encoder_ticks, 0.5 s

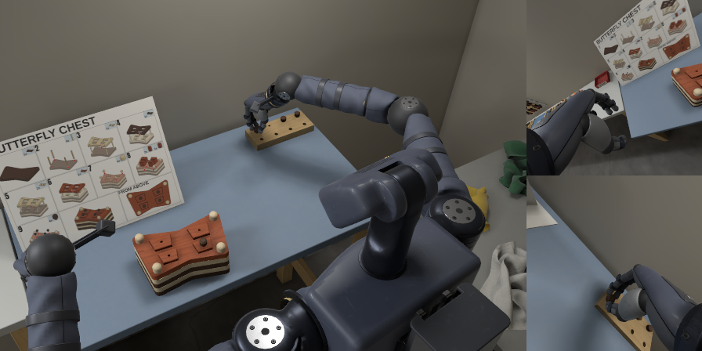R joints 93 34 -97 65 77 -53 29, 733 -221 93, 1 -1 -100, 99 14 1, 10, tips 14 33 124, 24 58 126, 6 58 125, -10 43 56, -22 42 51. L joints 87 95 -56 117 87 -85 28, 420 450 252, 0 0 -100, -100 -10 0, 50, tips 15 -14 124, 23 -79 126, 6 -80 125, -10 -41 66, -21 -39 59. Torso joints 669. Base. Camera -297 500 1147, 57 -42 -71, -58 -81 1
3110,2433,947,2790,2924,1445,2380,10,14,33,124,24,58,126,6,58,125,-10,43,56,-22,42,51,3039,3125,1408,3374,3037,1083,2363,50,15,-14,124,23,-79,126,6,-80,125,-10,-41,66,-21,-39,59,669,0,0,2048

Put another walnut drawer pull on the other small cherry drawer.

3148,2413,940,2989,2881,1406,2504,0,15,47,121,22,51,123,6,53,123,-10,43,55,-21,41,51,3041,3123,1410,3373,3037,1079,2363,50,15,-15,124,23,-79,126,6,-80,125,-10,-41,66,-21,-40,59,668,0,0,2048
